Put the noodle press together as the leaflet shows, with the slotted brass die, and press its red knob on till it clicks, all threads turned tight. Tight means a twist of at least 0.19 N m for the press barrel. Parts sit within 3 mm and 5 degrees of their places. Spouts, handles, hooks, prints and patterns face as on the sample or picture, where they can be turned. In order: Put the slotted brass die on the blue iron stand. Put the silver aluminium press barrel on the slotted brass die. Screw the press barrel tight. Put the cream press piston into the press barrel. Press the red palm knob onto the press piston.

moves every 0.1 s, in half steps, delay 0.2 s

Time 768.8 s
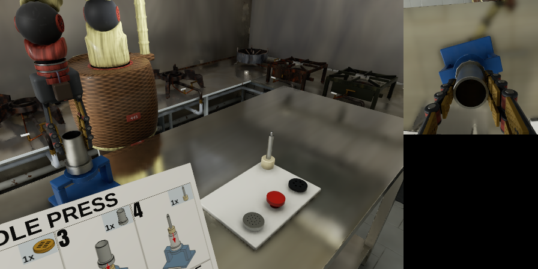C529 R416584393500600500582500557049e408438465

R503496505500622500500
R503496505500622502500
R503496505500620502500
R503496505500620502500
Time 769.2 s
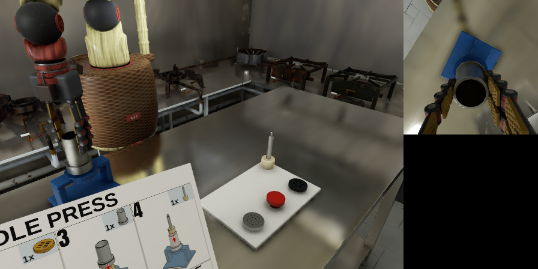C529 R416584393500600500597500476049e408438465

R503496505500620500500
R503496505502620500500
R503496505502622500500
R503496505502614500513
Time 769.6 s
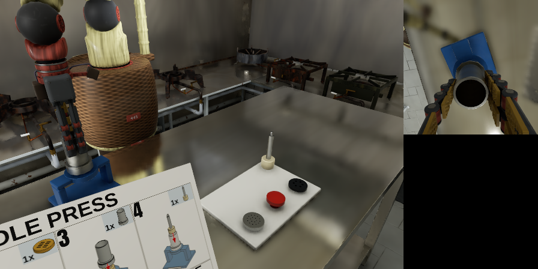C529 R416584393500600499548499412049e408438466

R504496503500574500500
R504496503500532500500
hold
hold
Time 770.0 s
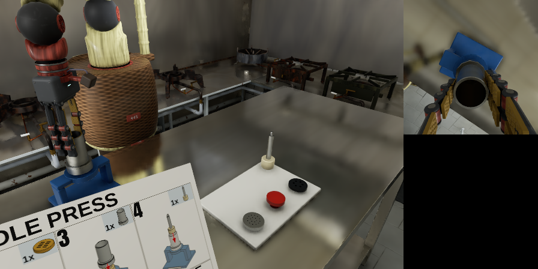C529 R416584393500600499487499401051e408438466

Re501500482
R497498504500492500500
R499498504500452500500
R501496504500410500500
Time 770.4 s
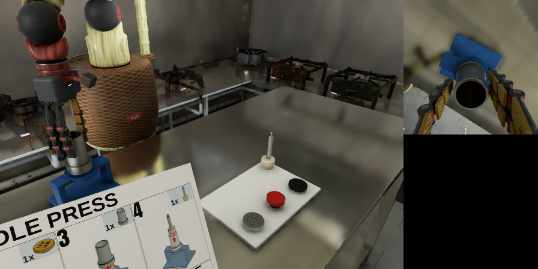C529 R417584393500600500485500401062e408438465

R501496504500386500500
R501496504500382500500
R500496502500382500500
R500496502500382500500
